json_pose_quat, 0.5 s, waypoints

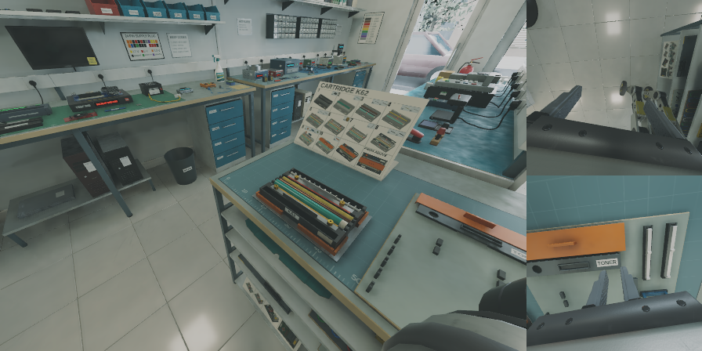R 51 -703 97, 0 -1 -100, -91 -42 0, 23. L 335 389 220, 0 0 -100, 0 -100 0, 110. Base. Head -25 37. Camera 119 -37 432, 72 -34 -60, -42 -91 0
{"right": {"position": [0.051, -0.703, 0.097], "rotation": [0.002, 0.843, -0.538, 0.003], "gripper": 0.023}, "left": {"position": [0.335, 0.389, 0.220], "rotation": [0.000, -1.000, 0.000, 0.001], "gripper": 0.110}, "base": [0.000, 0.000, 0.000], "head": [-0.437, 0.644]}

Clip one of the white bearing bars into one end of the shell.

{"right": {"position": [0.052, -0.702, 0.097]}, "left": {"position": [0.334, 0.390, 0.220], "rotation": [0.000, -1.000, 0.000, 0.000]}, "base": [-0.005, 0.000, -0.103]}
